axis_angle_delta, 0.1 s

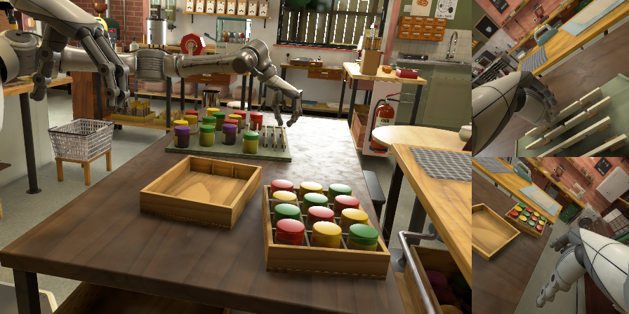R 616 -292 253, 0 0 -100, 100 0 0, 104, tips 9 -10 133, 25 112 135, 6 113 135, -11 113 131. L 857 458 75, 4 1 -100, -99 -13 -4, 10, tips 16 -38 134, 26 -64 135, 6 -64 135, -11 -43 72. Base. Camera 938 -800 365, -17 93 -32, 98 20 6

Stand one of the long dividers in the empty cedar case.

right position: 0.0 0.0 0.0; thumb: 0.0 0.0 0.0; index: 0.0 0.0 0.0; middle: 0.0 0.0 0.0; ring: 0.0 0.0 0.0
left position: 0.1 0.0 -2.2; rotation: -0.33 0.94 0.01 1.1; gripper: 1.0; thumb: 0.0 0.0 0.0; index: 0.0 0.0 0.0; middle: 0.0 0.0 0.0; ring: 0.0 0.1 0.0
base: 0.0 0.0 0.0
